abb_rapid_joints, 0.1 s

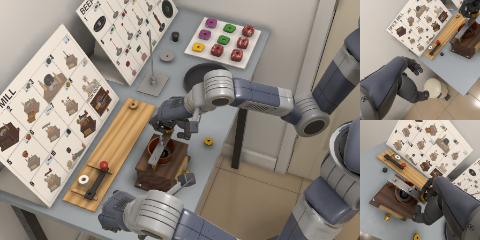R joints -38 32 1 88 -21 -88 30, 510 45 135, 0 0 -100, 100 2 0, 18, tips 17 25 106, 18 71 108, 6 43 74, -10 40 66, -21 39 59. L joints 54 39 -26 101 44 -102 -25, 475 354 211, 0 0 -100, -94 34 0, 52, tips 15 -13 124, 23 -80 126, 6 -80 125, -10 -40 66, -22 -39 60. Torso joints 682. Base. Camera 194 744 1127, 25 -59 -77, -93 -38 -1
T_ROB_R: MoveAbsJ [-37.5,31.6,1.5,88.3,-20.6,-87.9,29.7], vmax, fine, tool0;
T_ROB_R: g_MoveTo 17.8;
T_ROB_R: Set_thumb [17.3,24.6,106.2];
T_ROB_R: Set_index [17.9,71.5,108.1];
T_ROB_R: Set_middle [6.4,43.2,73.7];
T_ROB_R: Set_ring [-10.0,40.2,65.6];
T_ROB_R: Set_little [-21.4,38.9,59.2];
T_ROB_L: MoveAbsJ [53.8,38.8,-26.5,101.4,44.3,-102.4,-25.2], vmax, fine, tool0;
T_ROB_L: g_MoveTo 52.2;
T_ROB_L: Set_thumb [14.8,-12.9,124.4];
T_ROB_L: Set_index [23.3,-80.1,125.5];
T_ROB_L: Set_middle [6.4,-80.2,125.4];
T_ROB_L: Set_ring [-9.7,-40.3,65.7];
T_ROB_L: Set_little [-21.6,-39.0,59.9];
Set_torso [681.6];
Set_base [0.0,0.0,0.0];

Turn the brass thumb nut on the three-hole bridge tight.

T_ROB_R: MoveAbsJ [-33.6,30.7,3.1,89.8,-18.7,-87.3,24.9], vmax, fine, tool0;
T_ROB_R: g_MoveTo 16.7;
T_ROB_R: Set_thumb [17.6,25.1,106.0];
T_ROB_R: Set_index [17.4,70.1,107.7];
T_ROB_R: Set_middle [6.4,43.2,73.8];
T_ROB_R: Set_ring [-10.0,40.2,65.7];
T_ROB_R: Set_little [-20.5,38.7,58.7];
T_ROB_L: MoveAbsJ [53.8,38.7,-26.5,102.0,44.2,-102.6,-24.9], vmax, fine, tool0;
T_ROB_L: Set_thumb [14.7,-12.7,124.4];
T_ROB_L: Set_middle [6.4,-79.7,125.5];
T_ROB_L: Set_ring [-9.8,-40.2,65.5];
T_ROB_L: Set_little [-21.4,-39.1,60.0];
Set_base [0.3,0.5,0.0];
